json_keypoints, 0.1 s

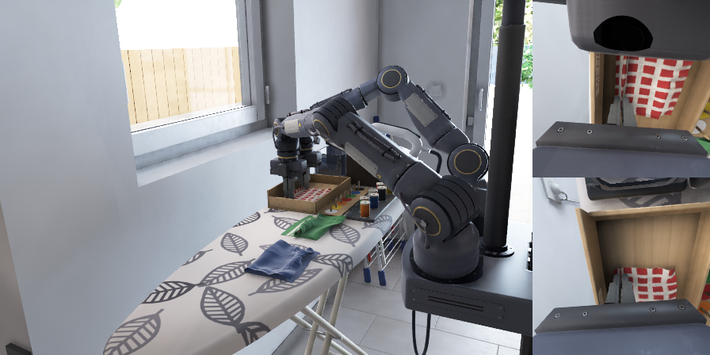R 584 -203 945, 0 0 -100, -100 -1 0, 2. L 582 -81 944, 0 0 -100, -100 0 0, 3. Base. Camera -85 1187 1399, 49 -83 -26, -87 -50 -5
{"right": {"points": [584.4, -202.9, 1064.9, 595.4, -202.8, 944.9, 573.0, -203.0, 945.0]}, "left": {"points": [581.9, -80.6, 1064.2, 571.0, -80.7, 944.1, 593.6, -80.6, 944.2]}, "base": [0.0, 0.0, 0.000]}

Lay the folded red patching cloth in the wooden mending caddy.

{"right": {"points": [584.4, -202.8, 1065.3, 602.9, -202.6, 945.2, 565.5, -202.9, 945.3]}, "left": {"points": [581.7, -80.6, 1064.3, 566.4, -80.8, 944.3, 597.9, -80.7, 944.4]}, "base": [0.0, -0.1, 0.000]}
